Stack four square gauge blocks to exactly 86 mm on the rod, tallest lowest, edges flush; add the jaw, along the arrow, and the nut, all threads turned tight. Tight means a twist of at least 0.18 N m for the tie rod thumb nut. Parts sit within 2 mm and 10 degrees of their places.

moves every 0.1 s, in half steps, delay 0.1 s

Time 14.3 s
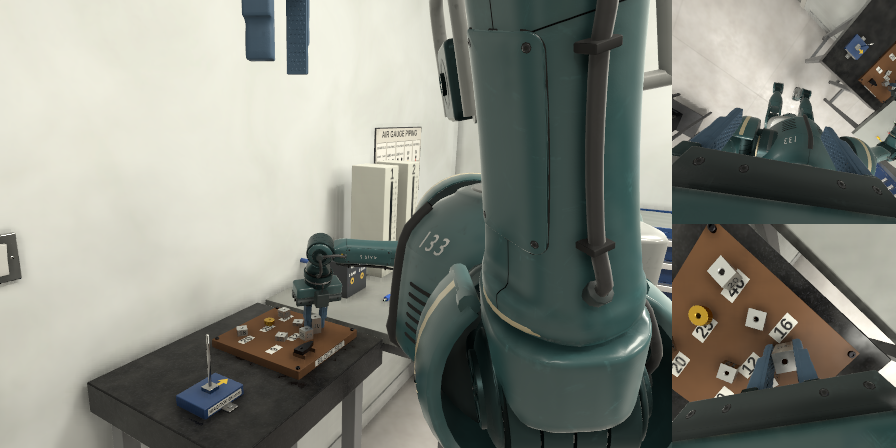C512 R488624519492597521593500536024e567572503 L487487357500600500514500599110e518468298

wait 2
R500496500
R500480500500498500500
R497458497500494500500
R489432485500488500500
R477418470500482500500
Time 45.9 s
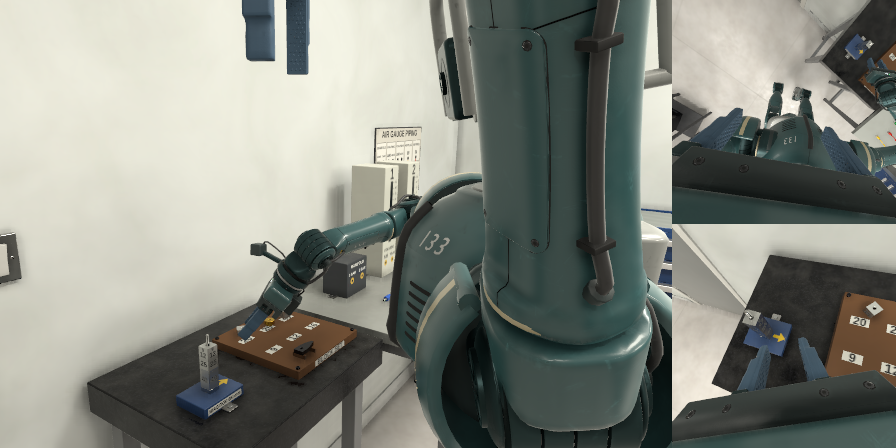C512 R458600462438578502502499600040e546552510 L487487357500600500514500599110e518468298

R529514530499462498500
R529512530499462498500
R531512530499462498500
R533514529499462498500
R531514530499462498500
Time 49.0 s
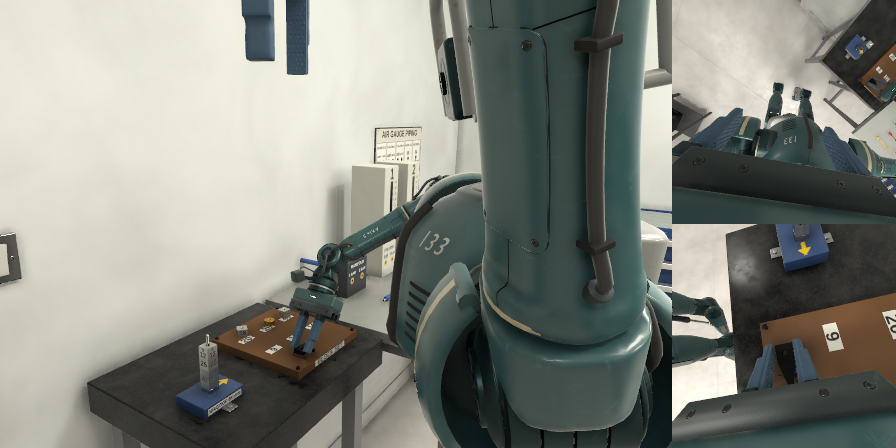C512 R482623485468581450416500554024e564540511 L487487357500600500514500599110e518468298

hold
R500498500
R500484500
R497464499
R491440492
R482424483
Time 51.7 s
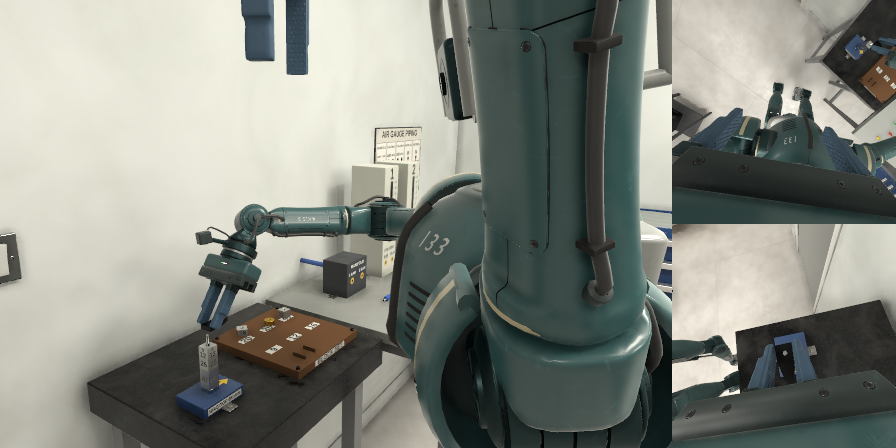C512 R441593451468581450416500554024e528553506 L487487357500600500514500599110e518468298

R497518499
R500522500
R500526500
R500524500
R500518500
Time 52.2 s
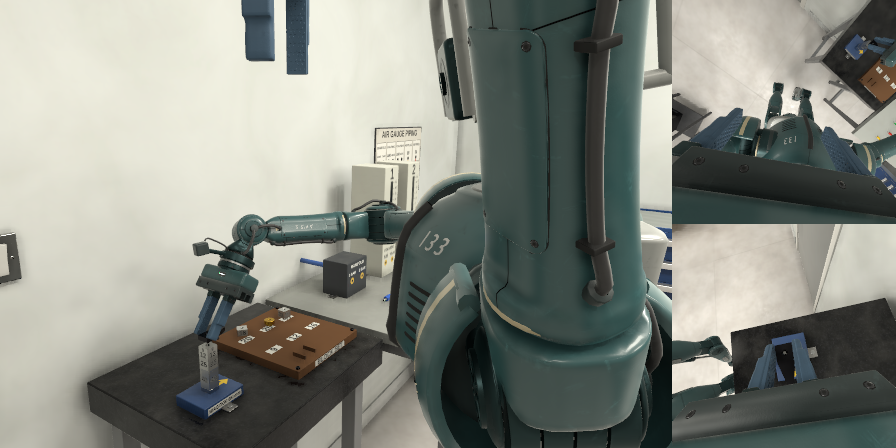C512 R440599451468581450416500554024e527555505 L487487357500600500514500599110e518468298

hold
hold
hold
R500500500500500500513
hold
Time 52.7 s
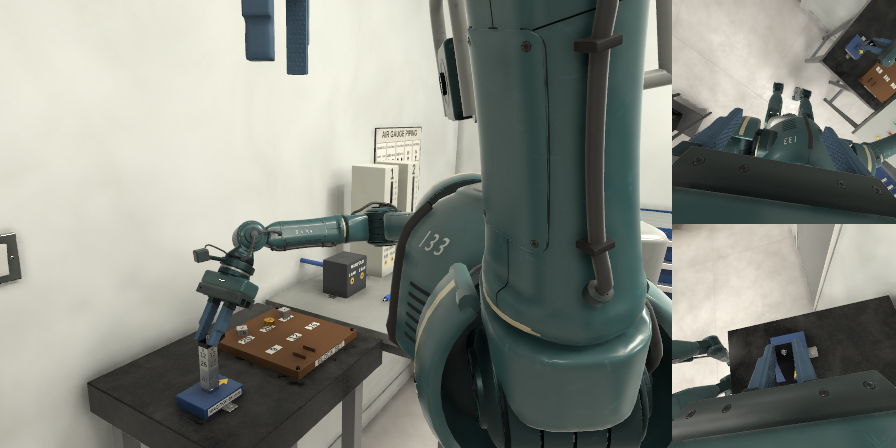C512 R440601451468581450416500554026e527556505 L487487357500600500514500599110e518468298

hold
hold
R504490507500500500506
R509474516
R518466536504496501500
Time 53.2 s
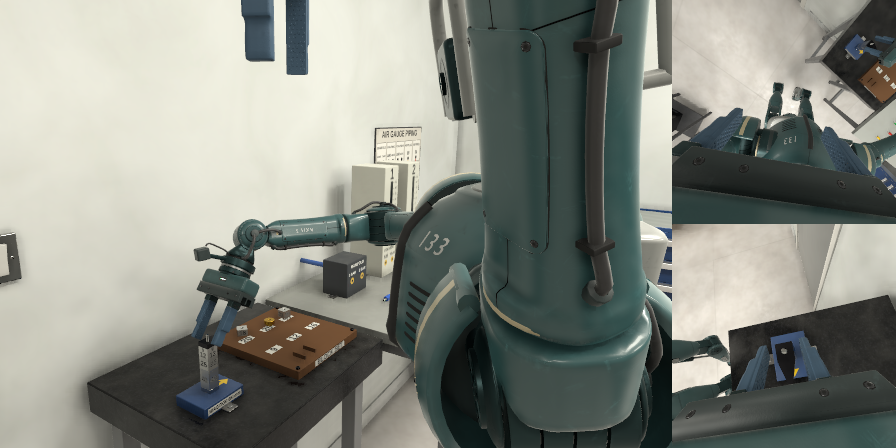C512 R440600452468581450416500554043e528555505 L487487357500600500514500599110e518468298

R527470561508490499500
R530488583516482497500
R526512590520474496500
R522528592523470494500
R520534592526470496500
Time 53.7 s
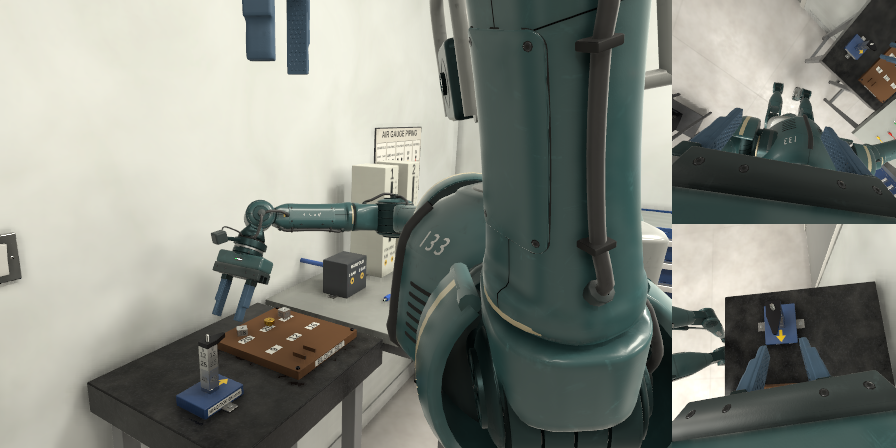C512 R447597470477587456409496540043e534551508 L487487357500600500514500599110e518468298

R520534592526470496500
R522534592526470496500
R522532592526470496500
R520532592526470496500e494492500
R520532592526470496500
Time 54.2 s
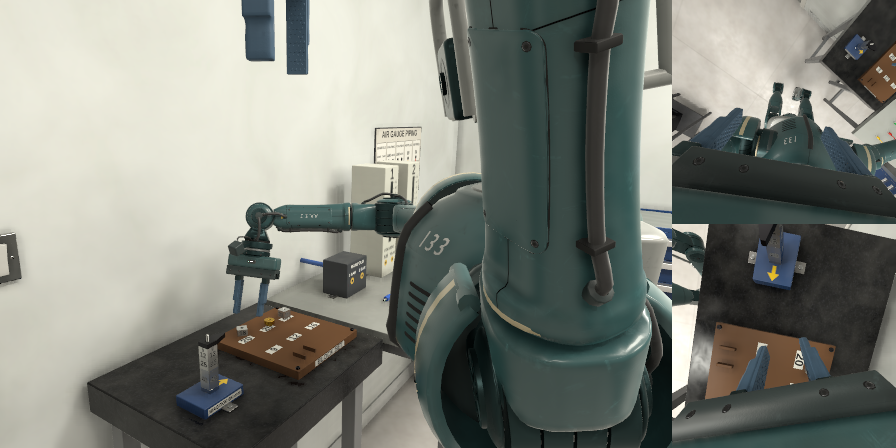C512 R453607497491596475401494510043e533551508 L487487357500600500514500599110e518468298

R521532594526470496500
R521532594526470496500
R518530593524472496500
R516526579522476495500
R512522561516480497500
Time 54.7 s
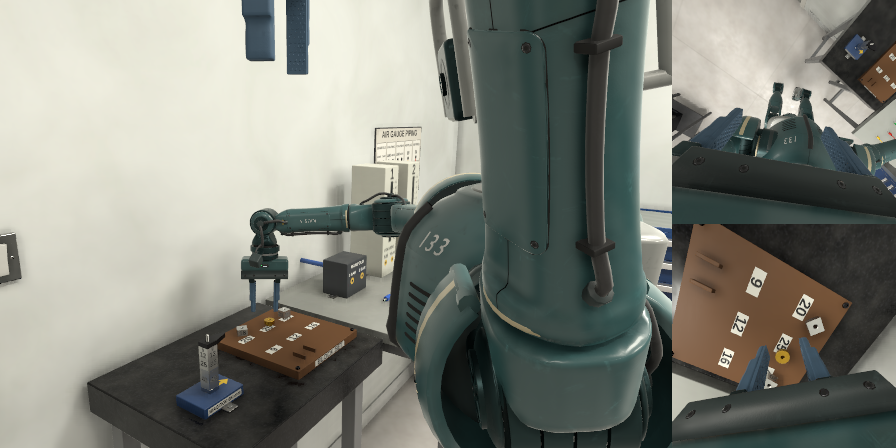C512 R459614521499600495401499483043e532551507 L487487357500600500514500599110e518468298

R506512536510488499500
R503506516
hold
hold
hold
R500512500
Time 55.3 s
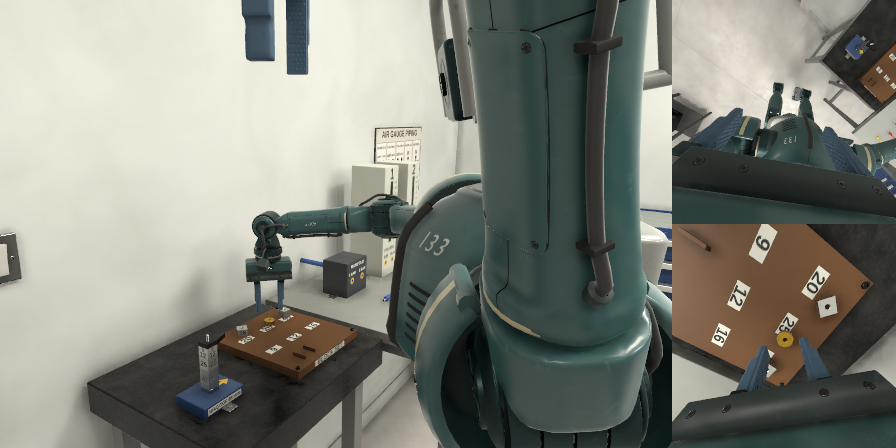C512 R459616526500600500403500478043e531551507 L487487357500600500514500599110e518468298

R498524501
R498534501
R498534501
R500532500
R500526500
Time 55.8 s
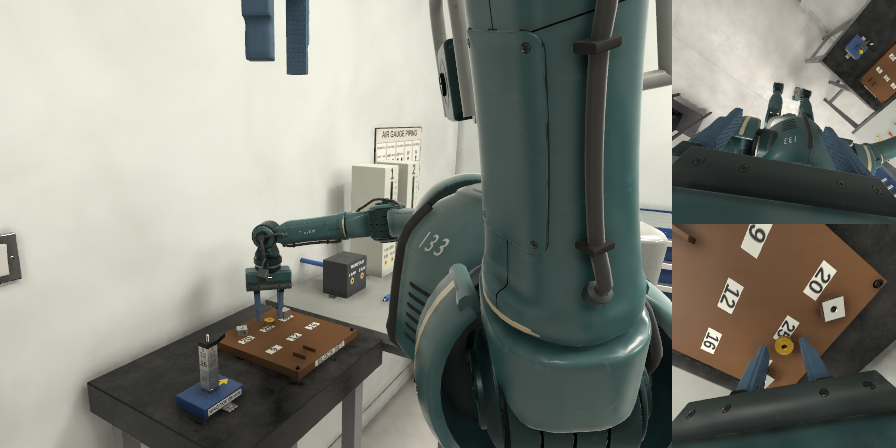C512 R459624526500600500402500478043e530554506 L487487357500600500514500599110e518468298

R498514501
hold
R500500500
R500500500500500500460
R500500500500500500460
R500500500500500500460
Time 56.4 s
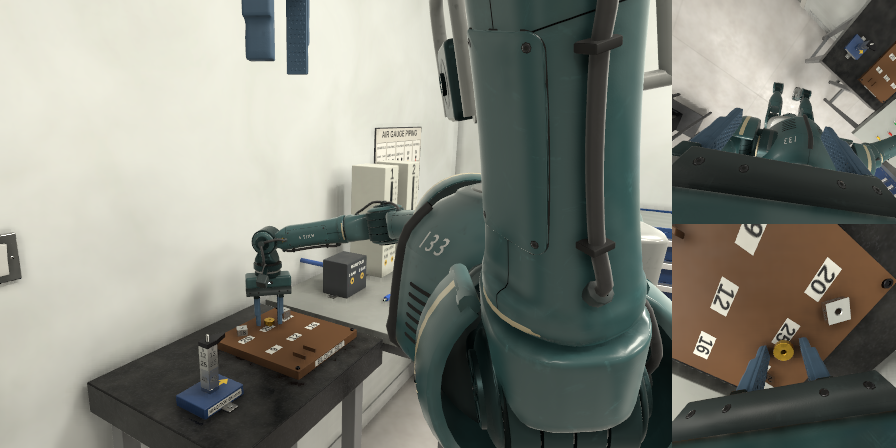C512 R459626526500600500403500478042e529555506 L487487357500600500514500599110e518468298

R500500500500500500467
hold
hold
R500496500500498500500
R500480500500494500500
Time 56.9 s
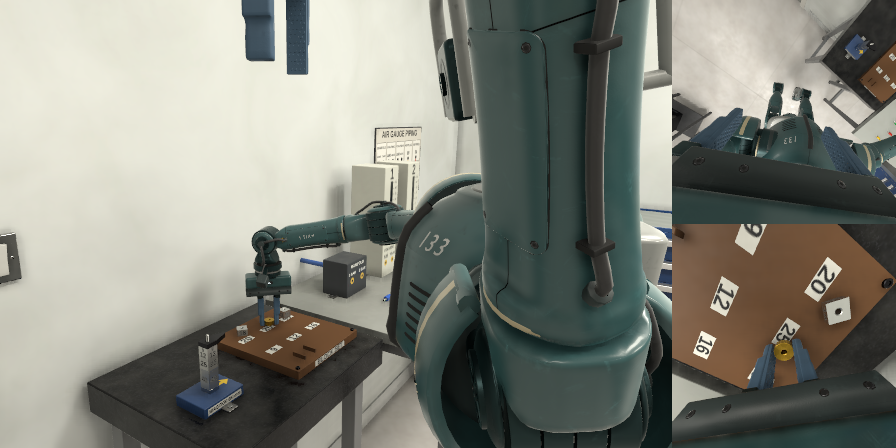C512 R459626526500600500403500478025e529555506 L487487357500600500514500599110e518468298

R499458498500488500500
R497436484500478500500
R491424467500470500500
R486430446500466500500
R482446428500462500500
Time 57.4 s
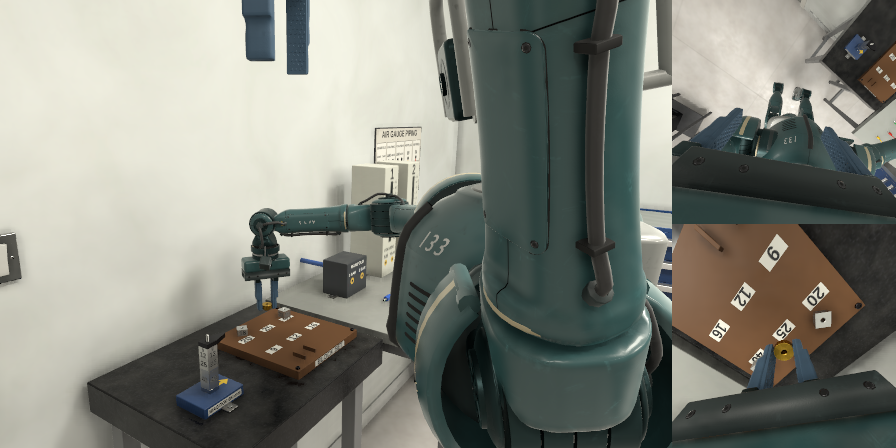C512 R457610519500600500410500457025e531550507 L487487357500600500514500599110e518468298

R479460416500462500500
R476466409500462500500
R476470409499462498500
R476472409499462498500
R476472409500462500500
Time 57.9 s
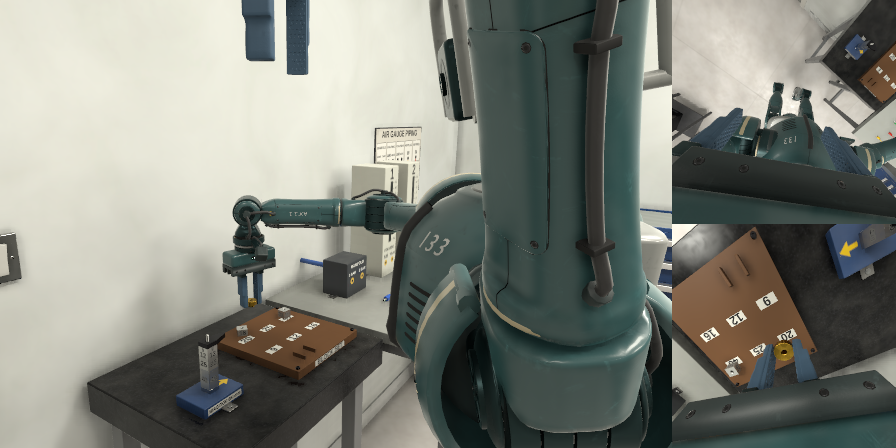C512 R451601496500600500430500429025e525549505 L487487357500600500514500599110e518468298

R476472409500462500500e461490484
R476470409498462501500
R478470408497464499500
R476470409500462500500
R476470409500462500500
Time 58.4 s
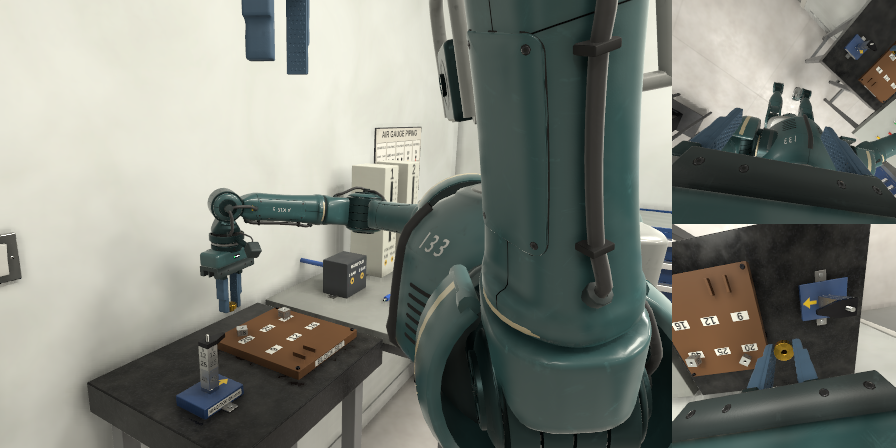C512 R445594474500600500455500411025e517547501 L487487357500600500514500599110e518468298

R477470411500464500500
R479472416500468500500
R482480434498474501500
R489486455498482501500
R495492478
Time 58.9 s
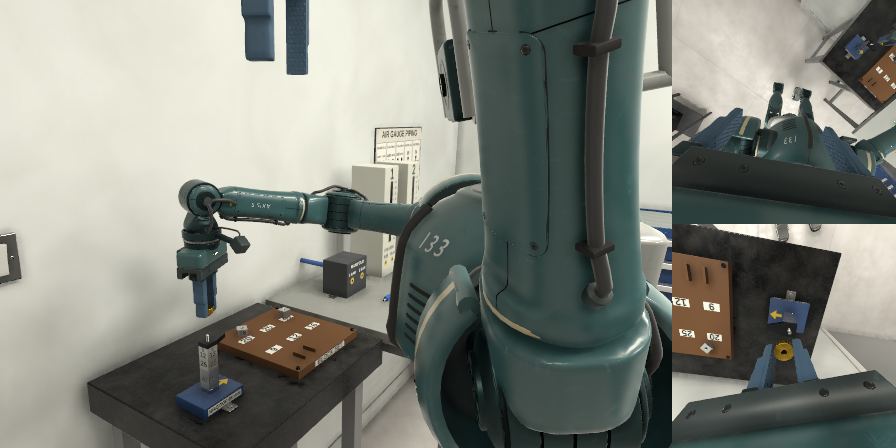C512 R440587453500600500484500401025e503546492 L487487357500600500514500599110e518468298

R498498494500498500500
R500500500
hold
R500502500500498500500
R503512501500484500500
R504524501500472500500
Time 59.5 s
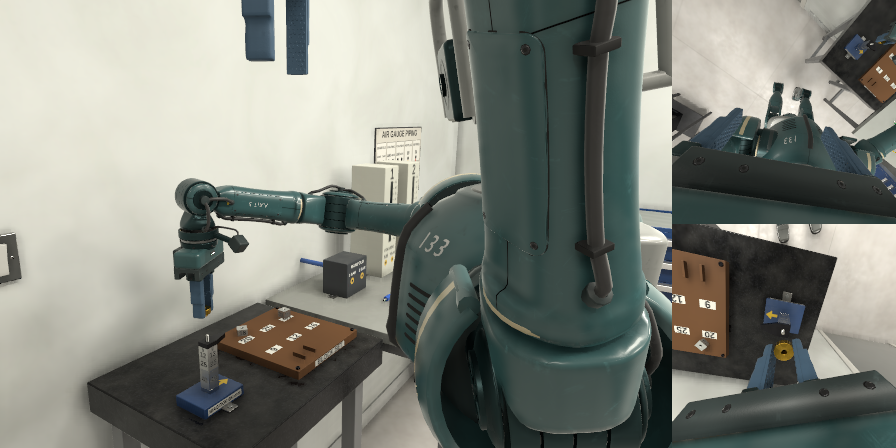C512 R439587452500600500485500401025e502545491 L487487357500600500514500599110e518468298

R506530500500466500500
R506530500500464500500
R503526501500464500500
R501522502500466500500
R500520500500478500500
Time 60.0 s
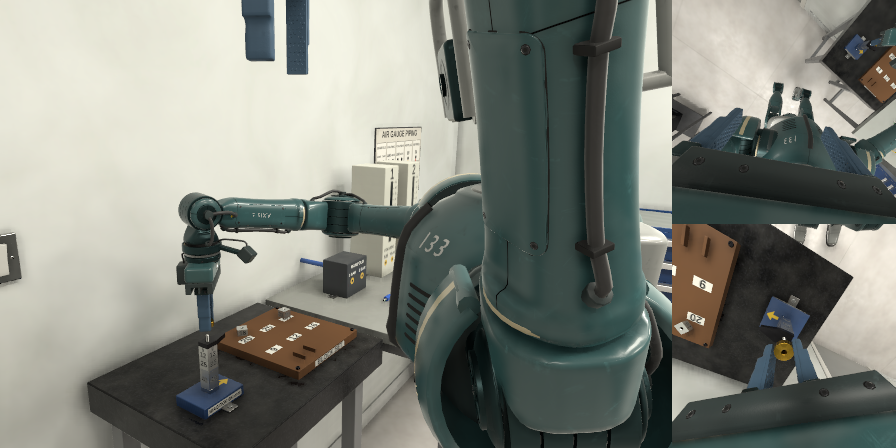C512 R441595452500600500518500402025e504549492 L487487357500600500514500599110e518468298

R500518500
R500516500
R500514500500508500500
R500510500500546500500
R500504500500586500500
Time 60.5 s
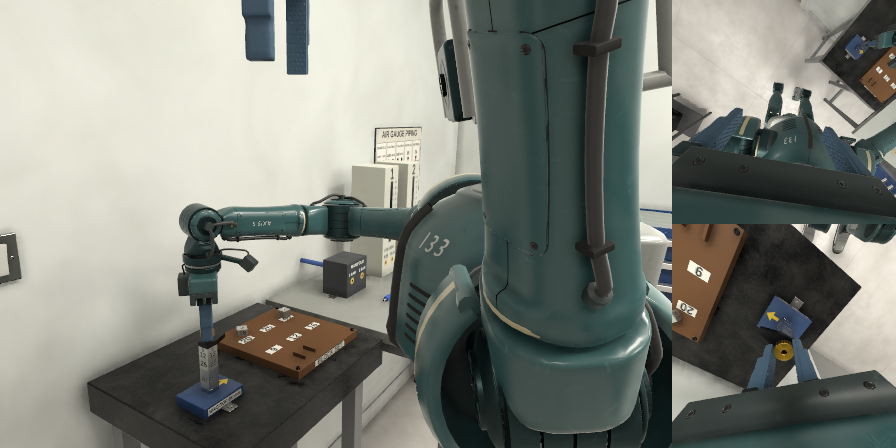C512 R441599452500600500520500402025e504550492 L487487357500600500514500599110e518468298

R500504500500608500500
R500504500502612499500
R500504500502614499500
R500504500500614500500
R500504500500614500500
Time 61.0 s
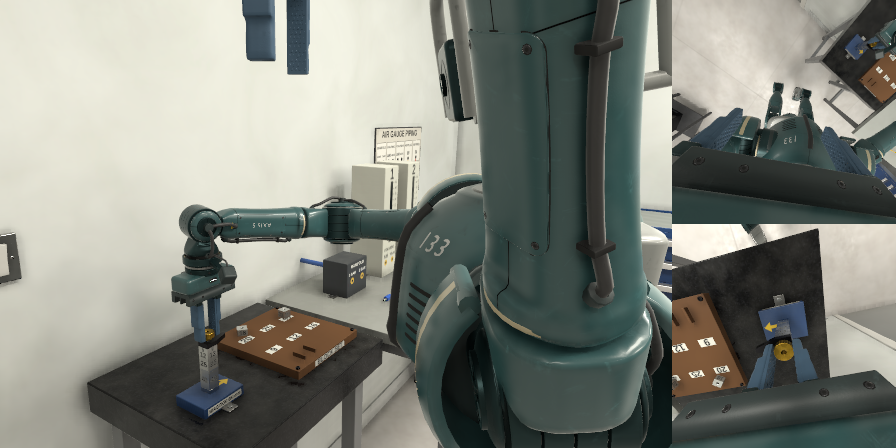C512 R441599452500600500438500421025e504551492 L487487357500600500514500599110e518468298

R500504500502612499500
R500504500502612499500
R500504500500612500500
R500504500500614500500
R500504500502614499500
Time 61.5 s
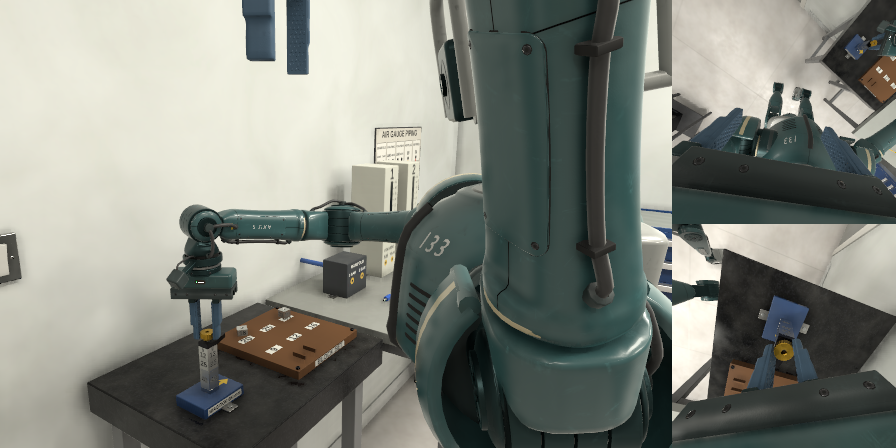C512 R441599452500600500401500511025e504553492 L487487357500600500514500599110e518468298

R500504500502614499500
R500504500500614500500
R500504500500612500500
R500504500500614500500
R500504500502612499500
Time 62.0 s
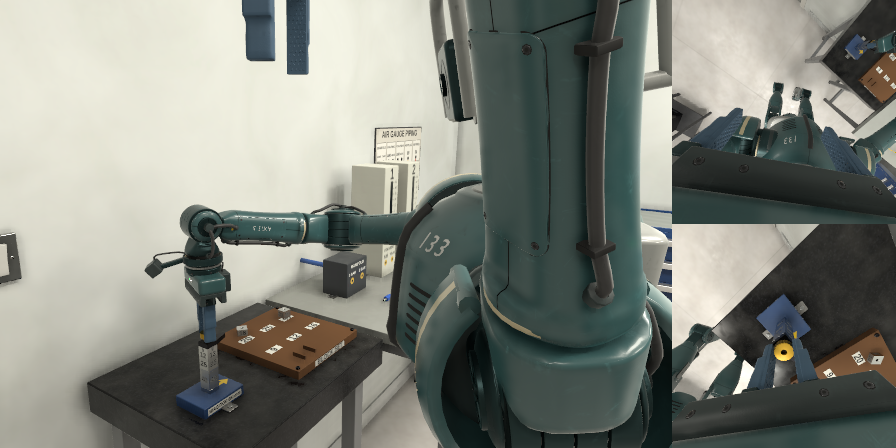C512 R441599452500600500467500594025e504556491 L487487357500600500514500599110e518468298

R500504500502612499500
R500504500500614500500
R500504500500614500500
R500504500502614499500
R500504500502612499500
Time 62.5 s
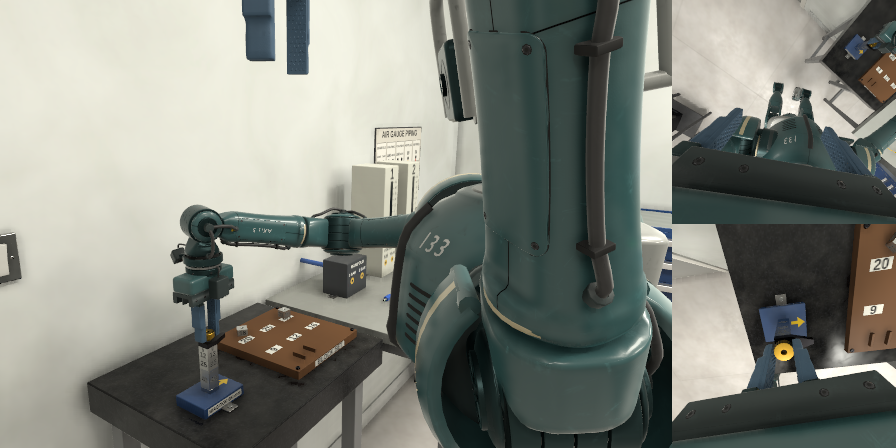C512 R441599452500600500563501578025e504558490 L487487357500600500514500599110e518468298

R501504502502612499500
R501504502502614499500
R501504502502614499500
R500504500500612500500
R500504500500612500500
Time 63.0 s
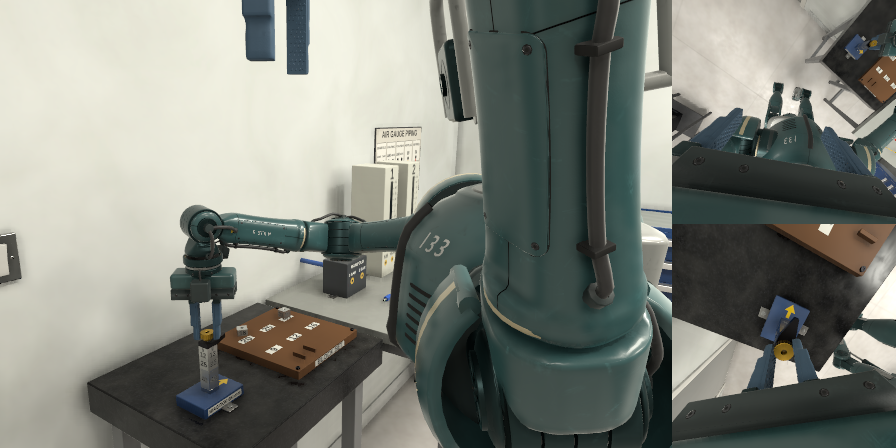C512 R441599452500600500599500487025e504561489 L487487357500600500514500599110e518468298

R501504502502606499500e499506496
R501504502500568500500
R501504502500528500500
hold
hold
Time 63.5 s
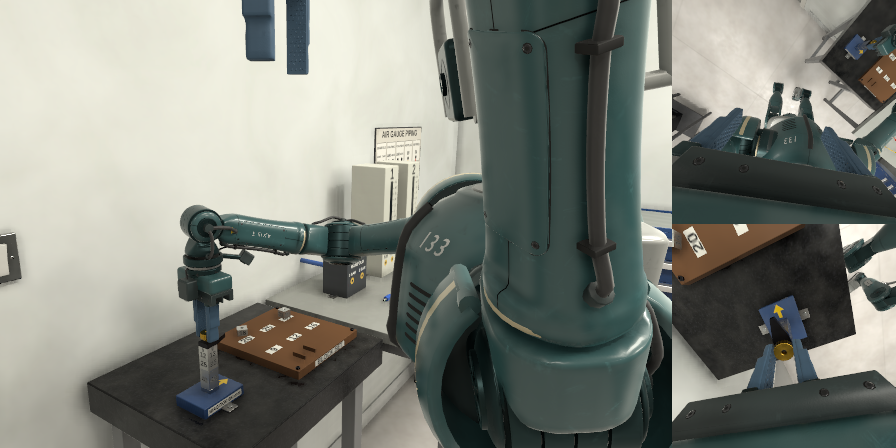C512 R441599452500600500574500433025e504562489 L487487357500600500514500599110e518468298

R501506502499500498510
R501506502499500498508
hold
R500500500
R499498498501492502500
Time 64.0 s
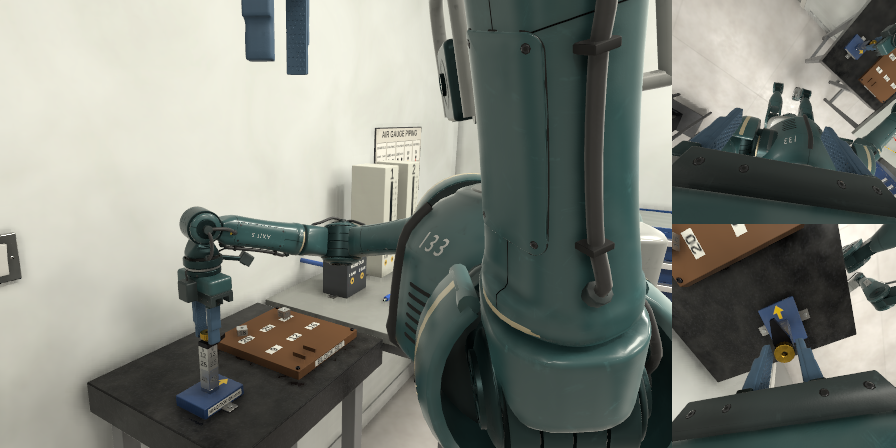C512 R441600452500600500574500433033e504562489 L487487357500600500514500599110e518468298

R499496498500454500500
R500496500500412500500
R501496502500390500500
R500498500500386500500
R500498500500384500500
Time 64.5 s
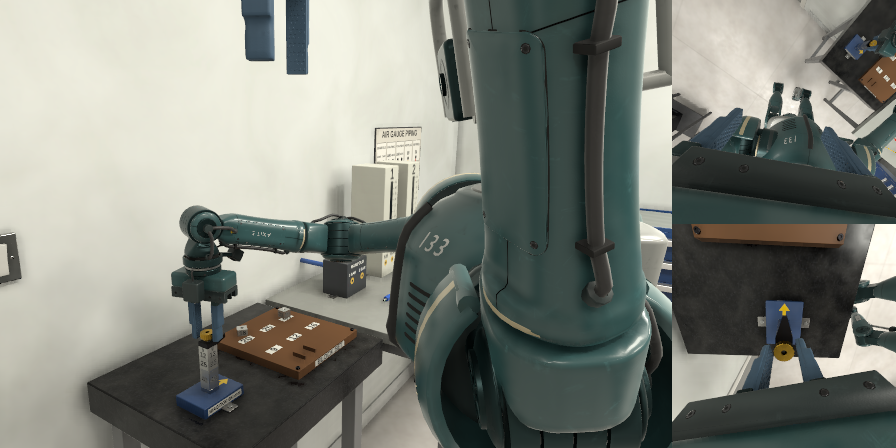C512 R441599452500600500598500480033e504560489 L487487357500600500514500599110e518468298

R500500500500384500500
R500498500500386500500
R500500500500386500500
R500500500498386501500
R500500500497384499500
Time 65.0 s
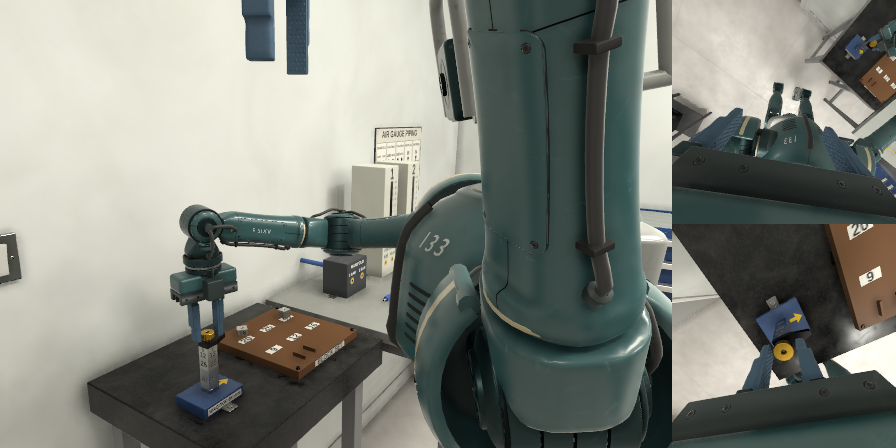C512 R441599452500600500558500581033e504557491 L487487357500600500514500599110e518468298

R500500500500384500500
R500500500500386500500
R500500500500386500500
R500500500500386500500
R500500500500384500500
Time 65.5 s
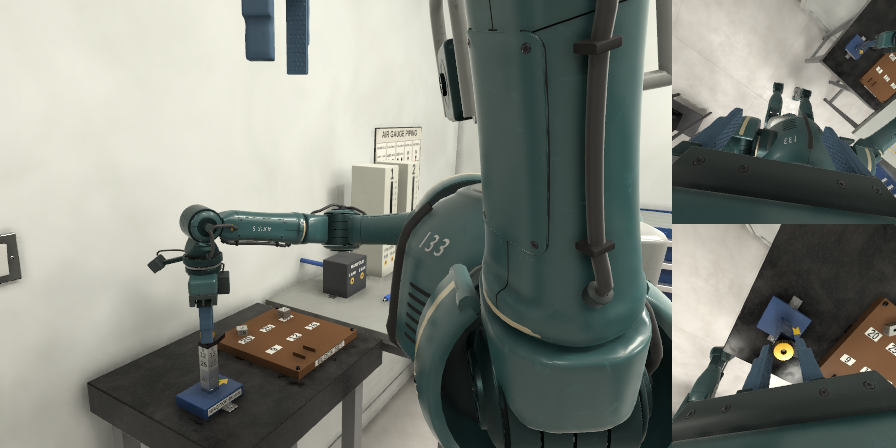C512 R441599452500600500469500595033e504555491 L487487357500600500514500599110e518468298

R500500500498386501500
R500500500497386499500
R500500500500386500500
R499500498500384500500
R500500500500392500500
